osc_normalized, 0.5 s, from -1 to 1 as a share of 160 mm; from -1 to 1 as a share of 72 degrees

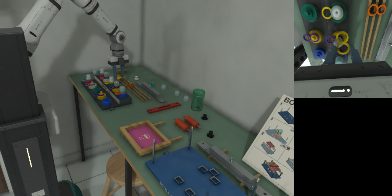R 187 -534 134, -1 -1 -100, 8 -100 1, 35. Base. Camera -986 -26 631, 76 -46 -45, -50 -86 3

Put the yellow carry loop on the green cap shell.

[0.300, 0.399, -0.026, 0.005, 0.003, 0.652, 0.44, 0.000, 0.000, 0.000]
